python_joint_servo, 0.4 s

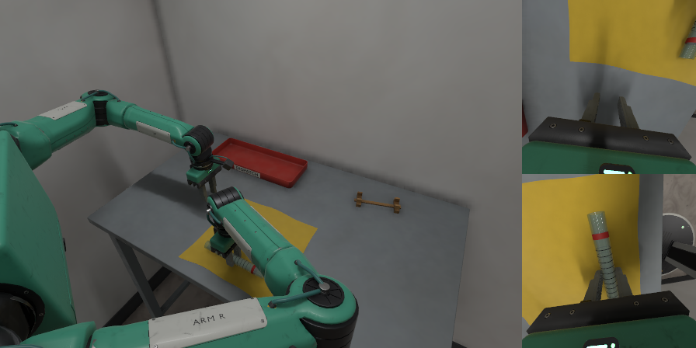R joints 78 18 -100 103 -104 79 -26, 483 12 902, 0 0 -100, -91 -41 0, 25. L joints 74 53 -88 112 -103 84 -5, 526 250 947, 1 0 -100, -91 -42 0, 34. Torso joints 708. Base. Camera 279 -504 1627, 40 68 -62, 84 -54 -4
right.servo_j([1.363, 0.306, -1.748, 1.803, -1.822, 1.383, -0.459])
right.gripper.move(0.025)
left.servo_j([1.297, 0.923, -1.529, 1.960, -1.798, 1.465, -0.091])
left.gripper.move(0.034)
torso.move(0.708)
base.move(0.000, 0.000, 0.000)

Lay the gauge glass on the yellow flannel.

right.servo_j([1.359, 0.305, -1.751, 1.799, -1.827, 1.380, -0.460])
right.gripper.move(0.020)
